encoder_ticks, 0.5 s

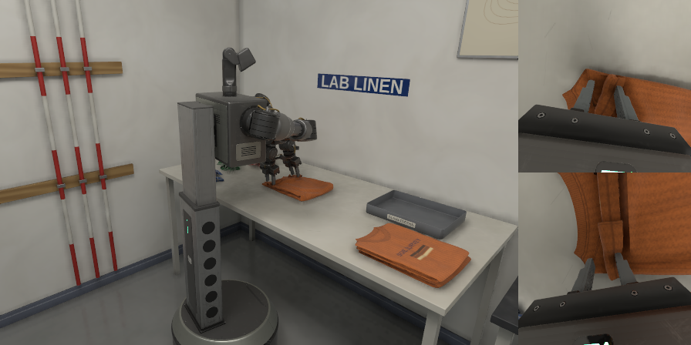R joints 77 -21 -111 86 -62 -28 1, 386 181 35, 24 25 -94, 23 -95 -20, 38. L joints 89 23 -125 95 -50 -25 -10, 586 216 35, 37 6 -93, 17 -98 1, 37. Torso joints 779. Base. Camera -647 -1426 736, 48 81 -32, 86 -51 1
2925,1812,790,3022,1342,1727,2059,38,3064,2304,621,3126,1475,1762,1938,37,779,0,0,2048

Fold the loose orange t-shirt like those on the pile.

2870,1807,814,2963,1421,1711,1951,38,3053,2289,616,3094,1371,1763,1979,40,780,0,0,2048
